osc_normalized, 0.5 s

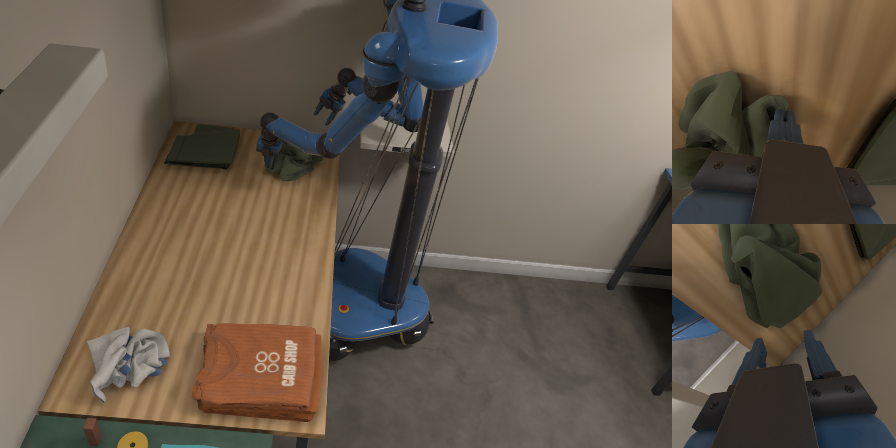R 334 -246 201, 37 -4 -93, 87 -34 36, 55. L 513 -55 45, 4 -12 -99, 100 -4 4, 3. Base. Camera -34 1851 1479, 9 -75 -66, -97 -20 10

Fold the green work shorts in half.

[0.000, 0.000, 0.000, 0.000, 0.000, 0.000, -0.18, 0.062, 0.318, 0.068, -0.120, -0.039, 0.060, 0.90, 0.000, 0.000, 0.000]
